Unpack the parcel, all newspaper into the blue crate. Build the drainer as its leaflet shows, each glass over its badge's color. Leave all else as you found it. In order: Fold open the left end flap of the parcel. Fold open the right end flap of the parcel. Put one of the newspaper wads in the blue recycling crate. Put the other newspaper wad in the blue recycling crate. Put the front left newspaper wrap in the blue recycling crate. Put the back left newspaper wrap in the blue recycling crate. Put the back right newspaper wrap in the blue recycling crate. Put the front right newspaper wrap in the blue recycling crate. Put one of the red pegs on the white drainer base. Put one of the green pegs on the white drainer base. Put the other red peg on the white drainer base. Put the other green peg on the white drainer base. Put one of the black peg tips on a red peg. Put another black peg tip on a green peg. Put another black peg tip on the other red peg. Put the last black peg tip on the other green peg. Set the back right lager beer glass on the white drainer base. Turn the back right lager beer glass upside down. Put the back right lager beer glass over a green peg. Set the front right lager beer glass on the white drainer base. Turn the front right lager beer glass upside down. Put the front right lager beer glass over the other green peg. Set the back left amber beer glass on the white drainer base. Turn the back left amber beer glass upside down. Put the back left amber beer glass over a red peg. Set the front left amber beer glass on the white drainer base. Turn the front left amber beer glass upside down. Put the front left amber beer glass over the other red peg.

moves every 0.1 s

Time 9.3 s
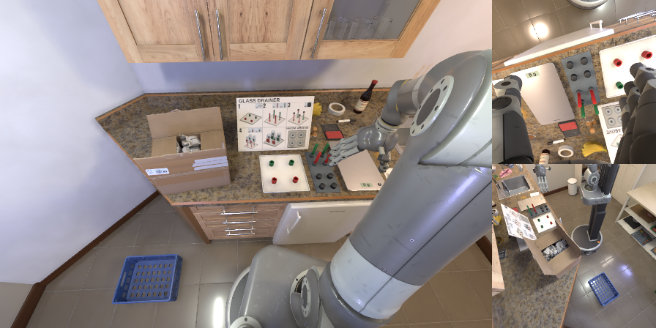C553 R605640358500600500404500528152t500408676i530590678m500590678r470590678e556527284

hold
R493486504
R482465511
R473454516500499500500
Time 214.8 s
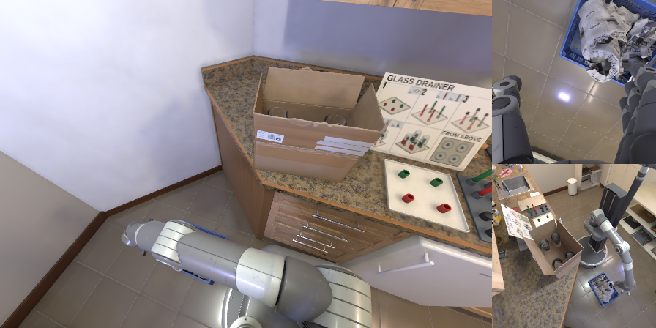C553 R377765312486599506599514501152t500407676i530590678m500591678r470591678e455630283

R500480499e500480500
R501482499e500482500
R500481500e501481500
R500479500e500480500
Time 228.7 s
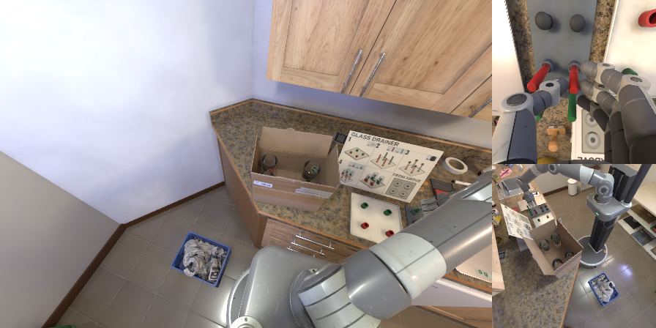C553 R712706331500600500405500532014t500480675i530517678m500518678r470517678e631595293

hold
R499500499i500499500r500499500
Rt500502500m500497499r500499500
Ri500499500
R500500500r500499500
Rt500502499i500499500r500499500
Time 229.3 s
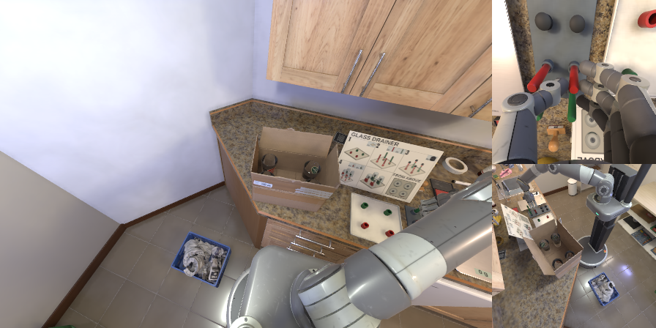C553 R712706331500600500405500532013t500480676i530516678m500517678r470515678e631594293

R500497500
R500485500
R497472500
R484473500
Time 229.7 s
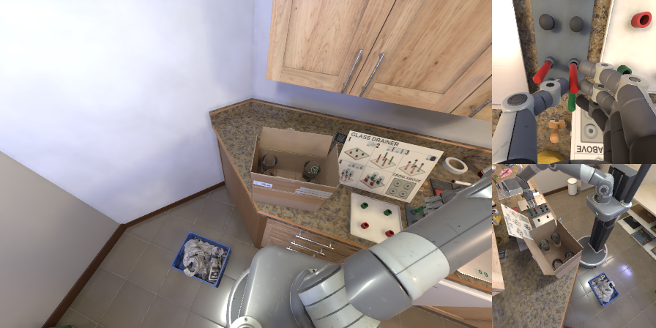C553 R710699331501600500405501533013t500481675i530515678m500517678r470515678e630589293

R470481500e482460502
R459491501m500497499e479459503
R452497501e477461502
R449500500e477465501
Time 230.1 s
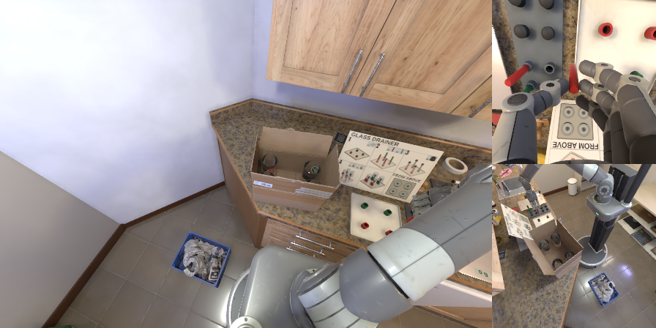C553 R692695331501600500405501532013t500481675i530515678m500517678r470515678e621571293

R449500499e477469501
R449501500500499501500e477472502
R449501500
R450501500
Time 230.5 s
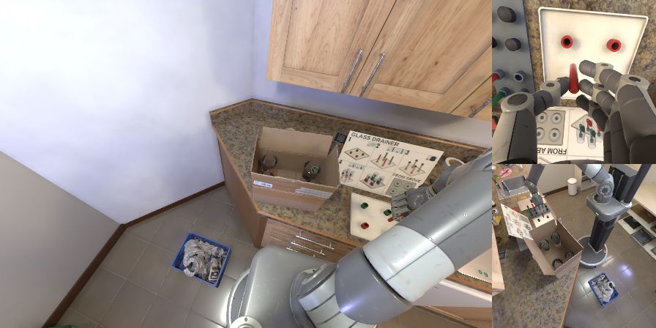C553 R669696331501600500405501532013t500481675i530515678m500517678r470515678e610558294

R450501500
R449501501
R453500501
R471500500
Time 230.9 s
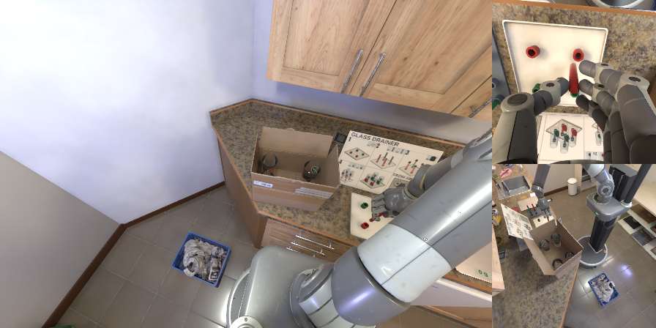C553 R648696331501600500405501532013t500481675i530515678m500517678r470515678e601549294

hold
hold
hold
R497504494
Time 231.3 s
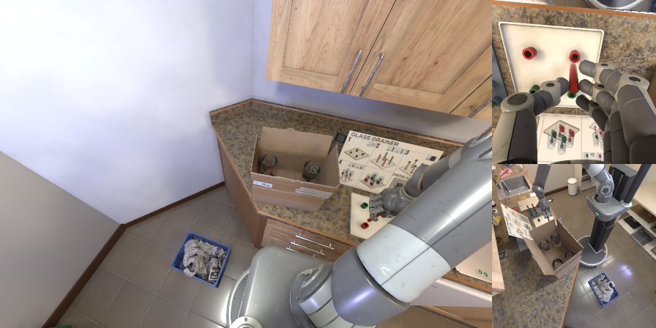C553 R647696331500600500405500532013t500481675i530515678m500517678r470515678e599549294

R495509488
R497512490
R500513497
R500514500
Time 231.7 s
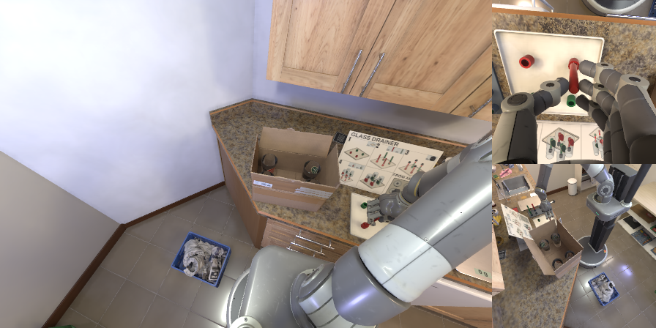C553 R646702328500600500405500532013t500481675i530515678m500517678r470515678e602550294

R500513501
R500513500
R500512500
R500507500
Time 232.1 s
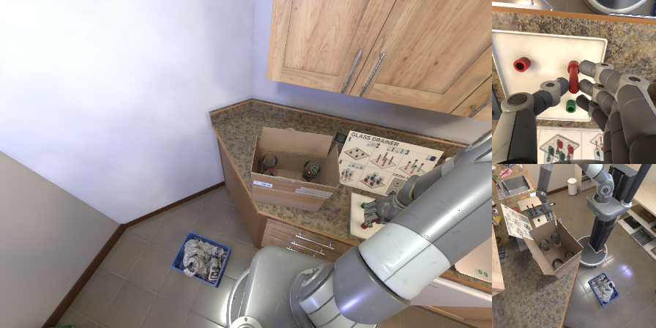C553 R646708328500600500405500532013t500481675i530515678m500517678r470515678e604554296

hold
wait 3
R500500500t500501500m500499500
Rt500499500i500501500m500501500r500501500
Rt500498500i500503500m500502500r500503500
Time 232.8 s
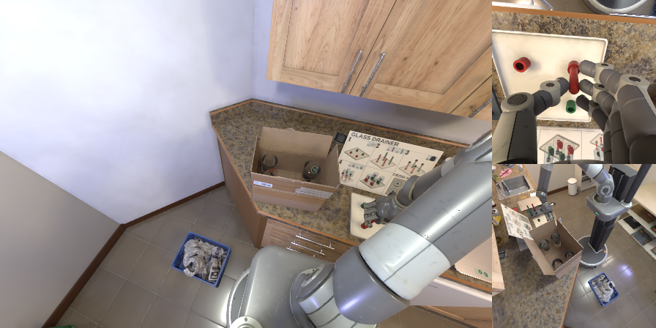C553 R646708328500600500405500532014t500480675i530516678m500518679r470515678e605554296

Rt500496500i500504500m500504500r500504500
Rt500495500i500505500m500505500r500505500
Rt500492500i500509500m500509500r500510500
Ri500508500r500509500
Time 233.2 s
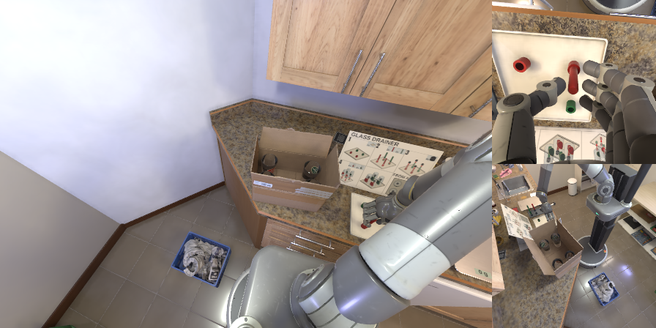C553 R646708328500600500405500532027t500474676i530523678m500524678r470523678e605554296

Rt500495500
Ri500503500
R500497500
R503479501
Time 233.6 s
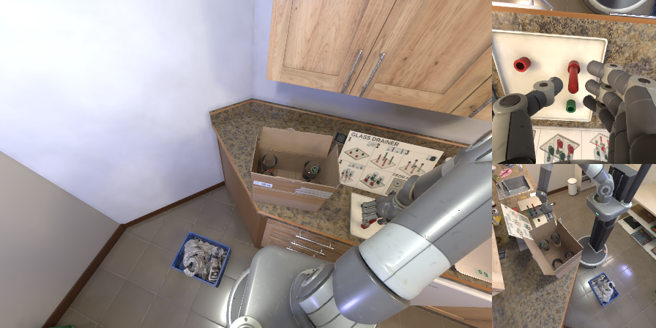C553 R646706328500600500405500532034t500471676i530527678m500528678r470527678e604554296

R508463502
R523470505501500500500e496492493
R540487509502500500500
R551499512502500500500
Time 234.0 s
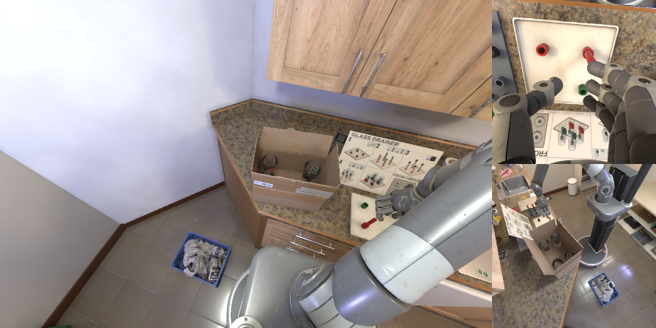C553 R660696331501600502405500532034t500471676i530527678m500528678r470527678e604551293

R554501513502500499500
R552499512502501499500
R551498512502500498500
R552500512503500498500
